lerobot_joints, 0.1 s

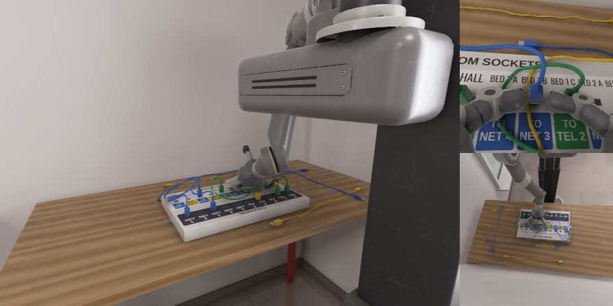R joints 37 82 15 121 13 -88 88, 565 -120 59, 83 -14 -54, -12 -99 7, 22, tips 0 -24 158, 30 124 157, 0 22 160, -30 123 158. Torso joints 972. Base. Camera -218 405 404, 83 -50 -23, -52 -85 -1
{"j1.pos": 36.6, "j2.pos": 81.7, "j3.pos": 14.5, "j4.pos": 121.2, "j5.pos": 13.4, "j6.pos": -88.1, "j7.pos": 88.1, "grip.pos": 15, "thumb_x.pos": 0.0, "thumb_y.pos": -23.5, "thumb_z.pos": 158.0, "index_x.pos": 30.3, "index_y.pos": 124.3, "index_z.pos": 157.3, "middle_x.pos": 0.0, "middle_y.pos": 22.3, "middle_z.pos": 160.0, "ring_x.pos": -30.3, "ring_y.pos": 123.2, "ring_z.pos": 158.2, "t1.pos": 972.1, "forward.pos": 0.0, "left.pos": 0.0, "turn_left.pos": 0.0}

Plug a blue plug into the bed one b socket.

{"j1.pos": 37.1, "j2.pos": 82.4, "j3.pos": 14.6, "j4.pos": 120.9, "j5.pos": 13.3, "j6.pos": -89.5, "j7.pos": 88.4, "grip.pos": 15, "thumb_x.pos": 0.0, "thumb_y.pos": -24.1, "thumb_z.pos": 158.0, "index_x.pos": 30.3, "index_y.pos": 125.6, "index_z.pos": 156.6, "middle_x.pos": 0.0, "middle_y.pos": 21.5, "middle_z.pos": 159.9, "ring_x.pos": -30.3, "ring_y.pos": 123.2, "ring_z.pos": 157.6, "t1.pos": 972.2, "forward.pos": 0.0, "left.pos": 0.0, "turn_left.pos": 0.0}
